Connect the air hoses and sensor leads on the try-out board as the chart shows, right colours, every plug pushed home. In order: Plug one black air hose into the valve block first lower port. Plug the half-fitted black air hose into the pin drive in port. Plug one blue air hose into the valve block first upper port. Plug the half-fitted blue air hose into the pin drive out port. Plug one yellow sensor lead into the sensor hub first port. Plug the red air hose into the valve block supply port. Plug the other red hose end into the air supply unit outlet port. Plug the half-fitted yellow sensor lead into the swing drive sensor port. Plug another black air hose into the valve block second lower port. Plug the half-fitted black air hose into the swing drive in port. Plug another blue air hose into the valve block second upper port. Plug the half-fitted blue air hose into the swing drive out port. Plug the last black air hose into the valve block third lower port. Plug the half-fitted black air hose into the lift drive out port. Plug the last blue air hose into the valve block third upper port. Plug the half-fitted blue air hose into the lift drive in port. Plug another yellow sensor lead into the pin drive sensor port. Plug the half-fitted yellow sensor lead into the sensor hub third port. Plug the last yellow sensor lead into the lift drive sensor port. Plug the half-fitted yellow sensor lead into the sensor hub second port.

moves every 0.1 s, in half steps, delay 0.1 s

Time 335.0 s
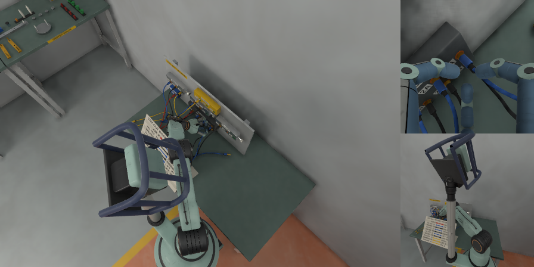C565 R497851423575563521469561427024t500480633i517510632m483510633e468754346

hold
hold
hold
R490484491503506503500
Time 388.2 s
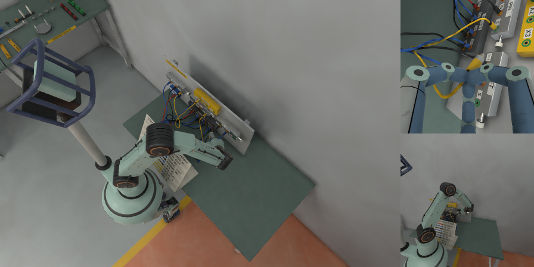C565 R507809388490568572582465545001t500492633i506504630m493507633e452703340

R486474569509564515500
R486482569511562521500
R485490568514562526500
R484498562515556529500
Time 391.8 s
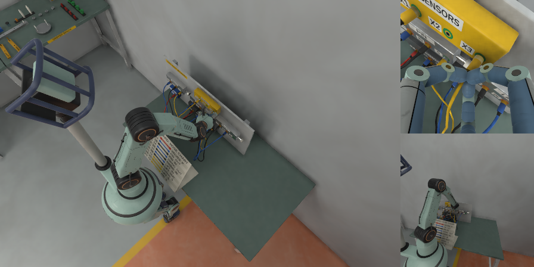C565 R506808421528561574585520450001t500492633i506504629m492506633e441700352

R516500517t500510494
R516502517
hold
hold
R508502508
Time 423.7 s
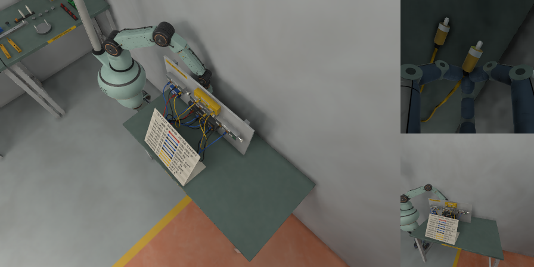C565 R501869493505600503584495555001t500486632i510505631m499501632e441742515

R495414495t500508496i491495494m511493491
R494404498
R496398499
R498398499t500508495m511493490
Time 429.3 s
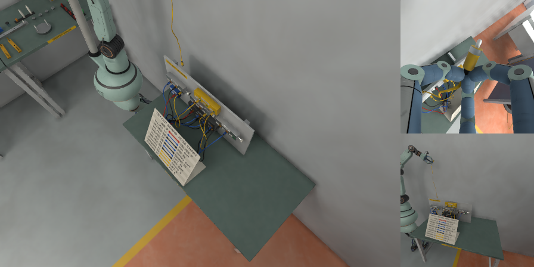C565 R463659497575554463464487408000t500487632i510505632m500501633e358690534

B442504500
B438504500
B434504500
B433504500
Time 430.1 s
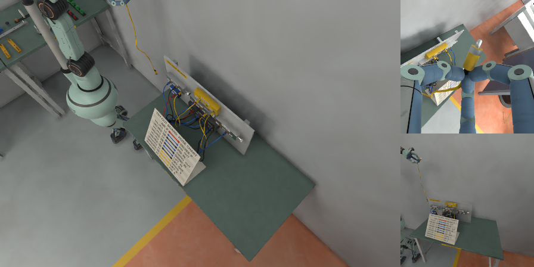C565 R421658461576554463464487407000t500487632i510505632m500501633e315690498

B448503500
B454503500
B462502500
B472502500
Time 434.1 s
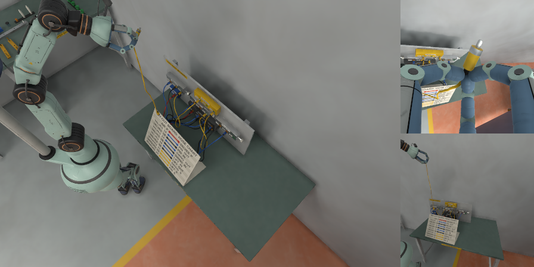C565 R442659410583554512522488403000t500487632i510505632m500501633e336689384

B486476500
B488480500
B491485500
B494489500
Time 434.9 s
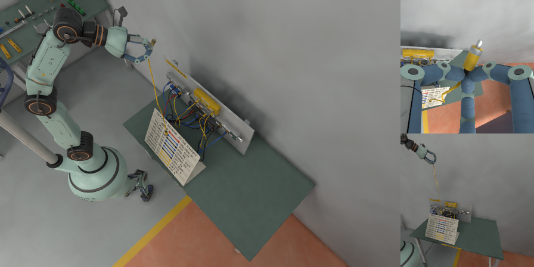C565 R453658401583554512522488403000t500487632i510505632m500501633e345689375

B497492497
B496488496
B495486495
B494483494
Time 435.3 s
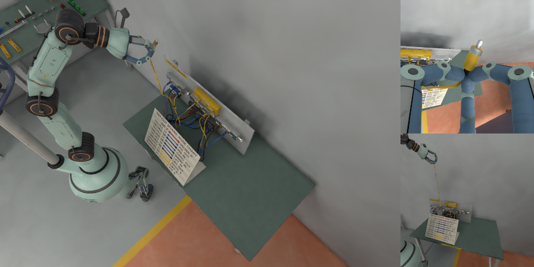C565 R457658398583554512522487403000t500487632i510505632m500501633e350689373

B494480494
B493477493
B492476492
B491474491
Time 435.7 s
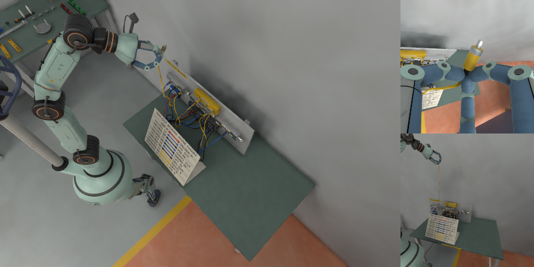C565 R467659390583554510519487403000t500487632i510505632m500501633e358689368

B490471490
B489469489
B489467489
B489466489
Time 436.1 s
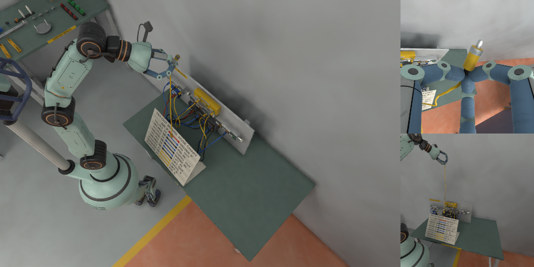C565 R478658380584554507517487402000t500487632i510505632m500501633e370689360

B488464488
B487463487
B487463487
B487462487
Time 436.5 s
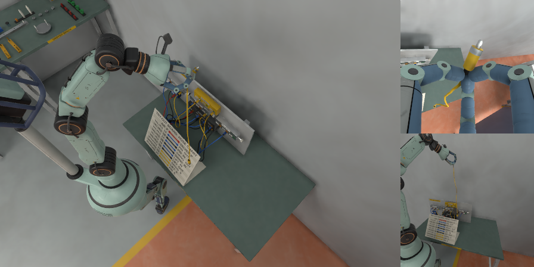C565 R494659364584554504512488402000t500487632i510505632m500501633e384689350

B487461487
B486460487
B486460487
B487461487
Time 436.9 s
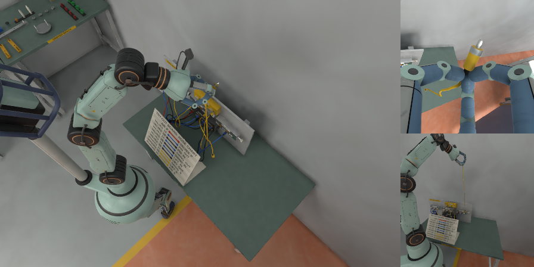C565 R509659349584554500509488401000t500487632i510505632m500501633e399689339

B487461487
B487462487
B487463487
B488464488
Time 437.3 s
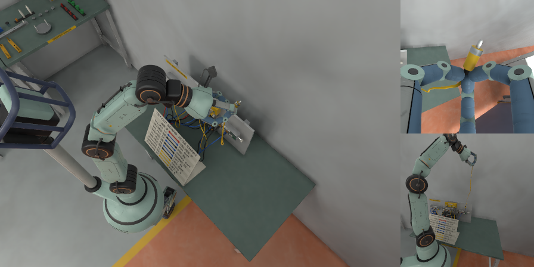C565 R522658335584554497505487401000t500487632i510505632m500501633e413689327

B488466488
B488466488
B489468489
B490469490
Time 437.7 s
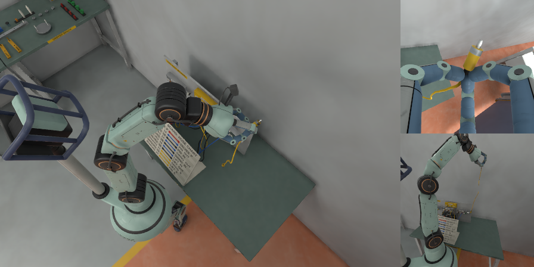C565 R534658320584554494502487401000t500487632i510505632m500501633e424689317

B491472491
B492475492
B492477492
B493479493
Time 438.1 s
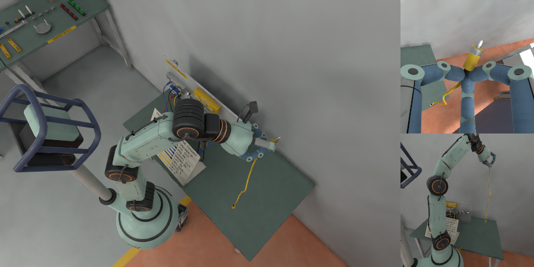C565 R543659309584554492499488401000t500487632i510505632m500501633e433689308

B494481494
B495484495
B495487495
B496490496
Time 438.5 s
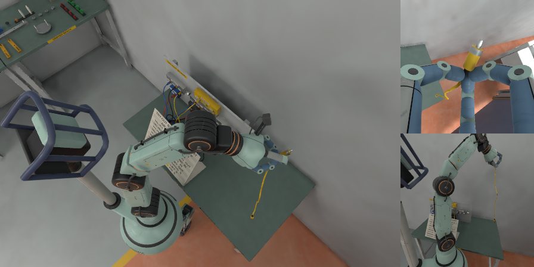C565 R550659300583554491497488401000t500487632i510505632m500501633e439689303

B498493498
hold
B500499500
hold
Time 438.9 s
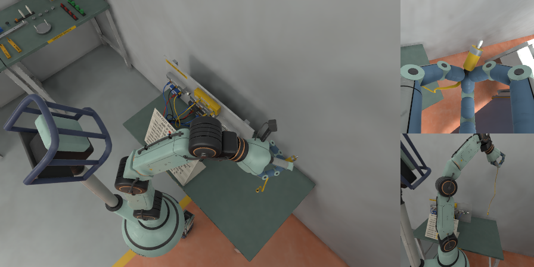C565 R551659298583554490497488401000t500487632i510505632m500501633e440689301

hold
hold
hold
hold
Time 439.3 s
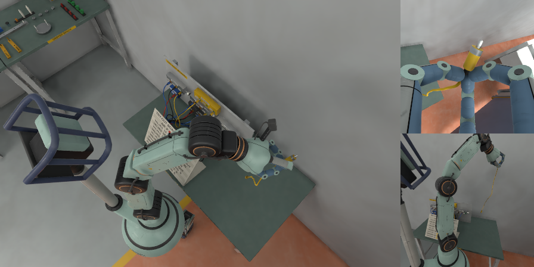C565 R551658298583554490497488401000t500487632i510505632m500501633e440689301

hold
hold
hold
hold
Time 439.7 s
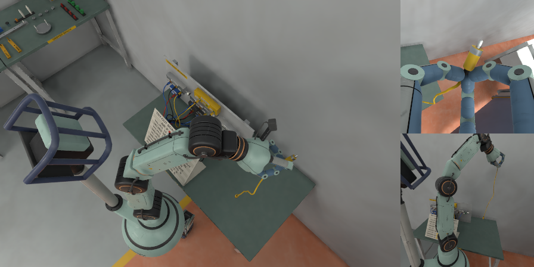C565 R551658298583554490496488401000t500487632i510505632m500501633e440689301

hold
hold
hold
R507516500504502505500
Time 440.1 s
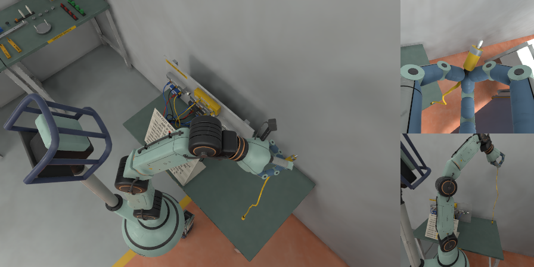C565 R551658298583554490497487401000t500487632i509505632m500501633e440689301

R516534501507504507500
R527554504511508512500
R530568506515512517500
R534582506516514523500
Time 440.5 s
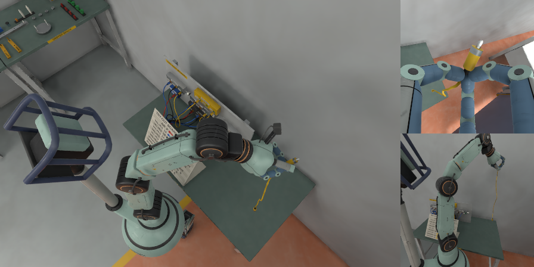C565 R555668299579561490493494400000t500487632i509505632m500501633e443690301

R532590507518514524500
R529596507518516524500
R525600510515518525500t500508495m511493490
R522598510514518526500t500509494i489494491m512492488
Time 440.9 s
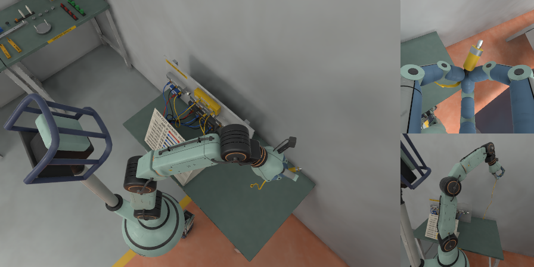C565 R561688300566575490481504402000t500487632i510505632m500501633e448691302

R518600510514520526500t500508495i490494493m511493490
R512600511512520525500t500509494i489494491m512492488
R507600512510520524500t500508495i490494493m511493490
R502598511509522526500t500509494i489494491m512492488
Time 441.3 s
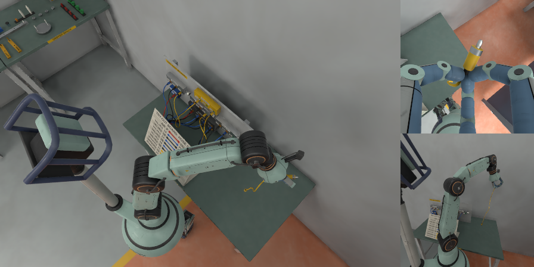C565 R564711303549587489466508406000t500488632i510505632m500501633e454692302

R500598510508522527500t500510493i487493490m514491486
R498600511506522526500t500511493
R496600509506522523500t500510494i488493491m513492488
R496600507505520521500t500511493i487493490m514491486
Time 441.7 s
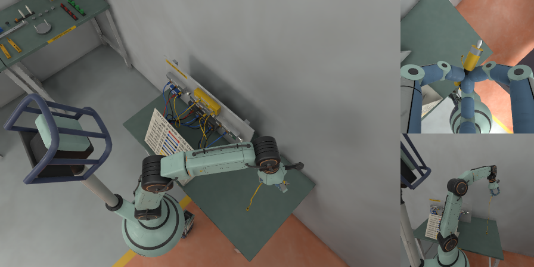C565 R563733305529595488449505414000t500488632i509505632m500501633e461694303

R497600505505518518500
R499600502506514516500
R501598498507512514500t500509494i488493491m513491488
R502602494508512513500t500510493i487493489m514491486
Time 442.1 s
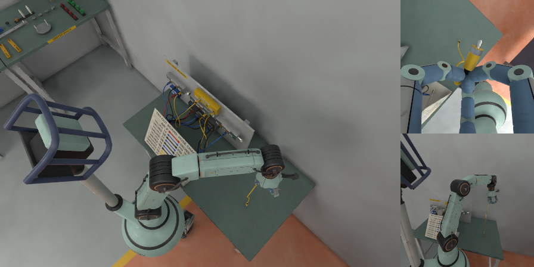C565 R562758305513599490437500422000t500488632i509505632m500501633e467696304

R502600494509510511500
R503598492508508510500
R502602489506508509500
R502600487504506508500
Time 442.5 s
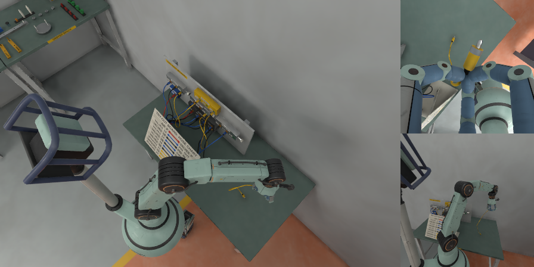C565 R563778304505600494432499426000t500488632i509505632m500501633e474699303

R500598486504506508500
R496598485504506508500
R494598484503506507500
R491600484503506507500
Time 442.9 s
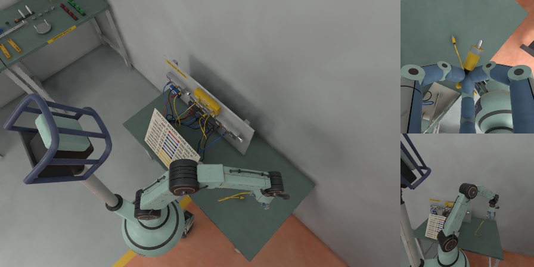C565 R562802301498600497429497430000t500488632i509505632m500501633e483704302

R488600485503506507500
R486598485504506505500
R481600485504506505500
R478598485502506504500
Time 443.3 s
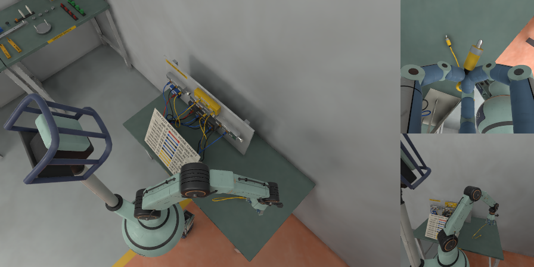C565 R559822298494600500426495433000t500488632i509505632m500501633e492710301

R476598486501508506500
R472596488501508506500
R469594489502506504500
R467594495502506501500
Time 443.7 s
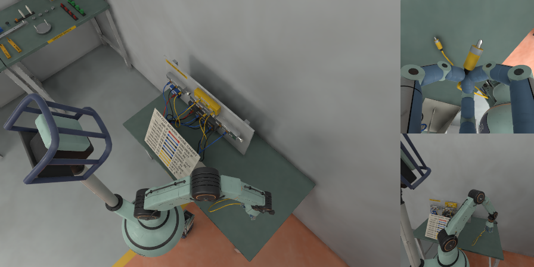C565 R552846295489599502423492437000t500488632i509505632m500501633e501718299

R468594500502506501500
R471588504
R474578506500502500500
R477566506500504500500
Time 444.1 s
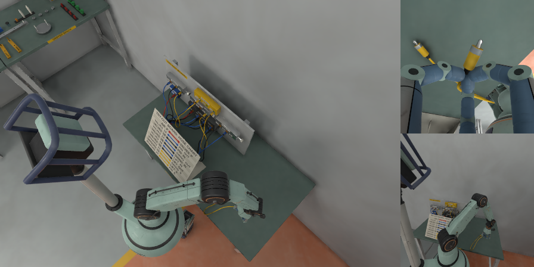C565 R546865295488599502421492439000t500488632i509505632m500501633e509728299

R479554505
R483540503498502499500t500509494i489494491m512492488
R486530503t500508495i490494493m511493490
R492516502t500507495i491495493
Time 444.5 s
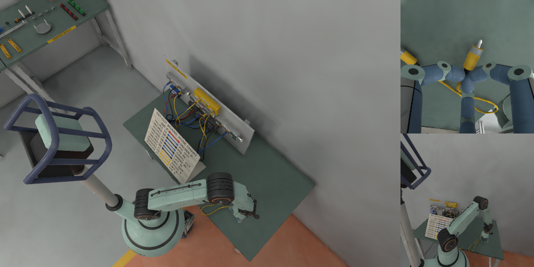C565 R542874296488599502420491441000t500488632i510505632m500501633e512733300

Rm510493490
hold
hold
R522502489500480500500
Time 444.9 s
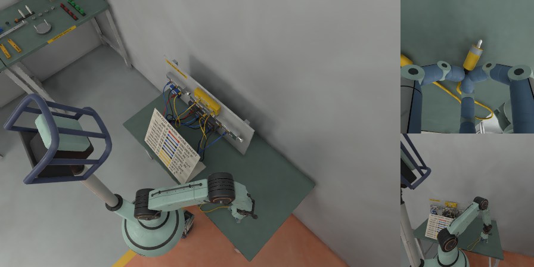C565 R541876296488599502420491441000t500488632i510505632m500501633e513734300

R545506477500458500500
R552508473500452500500t500508495i490495493m511493490
R552508473500452500500t500509494i489494491m512492488
R551506472500450500500t500510493i487493490m514491487
